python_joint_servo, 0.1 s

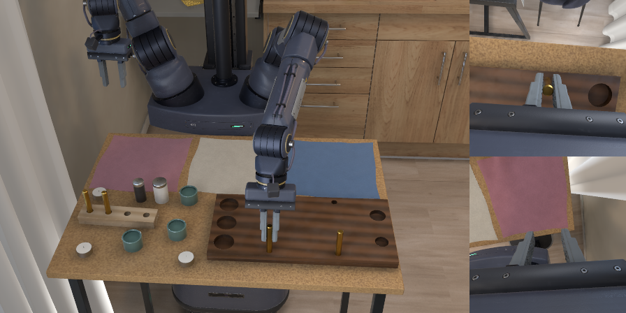R joints -15 -15 -7 121 -24 73 20, 291 -264 237, 9 -1 -100, -10 -100 0, 40. L joints -3 56 2 60 -30 48 17, 699 180 81, 35 -1 -94, -1 -100 0, 13. Torso joints 571. Base. Camera 1626 215 1026, -79 -9 -61, -9 100 -3
right.servo_j([-0.260, -0.268, -0.121, 2.117, -0.414, 1.277, 0.342])
right.gripper.move(0.040)
left.servo_j([-0.053, 0.976, 0.039, 1.045, -0.519, 0.837, 0.297])
left.gripper.move(0.013)
torso.move(0.571)
base.move(0.000, 0.000, 0.000)

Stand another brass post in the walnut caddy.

left.servo_j([-0.053, 0.978, 0.036, 1.053, -0.520, 0.827, 0.301])
left.gripper.move(0.009)
